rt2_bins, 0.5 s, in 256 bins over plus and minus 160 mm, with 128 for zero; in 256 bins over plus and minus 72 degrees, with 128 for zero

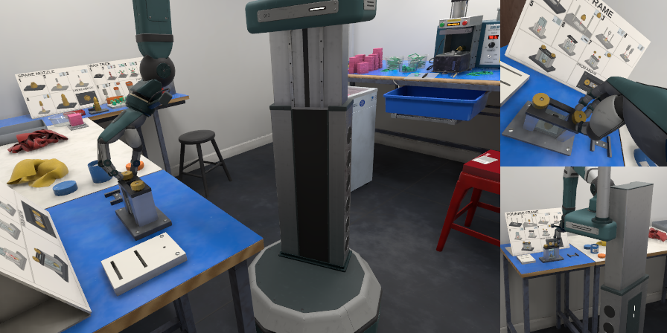R 543 -215 906, 12 11 -99, 79 -61 3, 14, tips 6 32 123, 24 61 124, 3 61 124. Base. Camera 969 346 1164, -80 -46 -39, -46 88 -10

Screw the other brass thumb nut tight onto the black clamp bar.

0 128 127 128 136 121 114 254 131 129 128 128 127 128 128 128 128 128 128 128
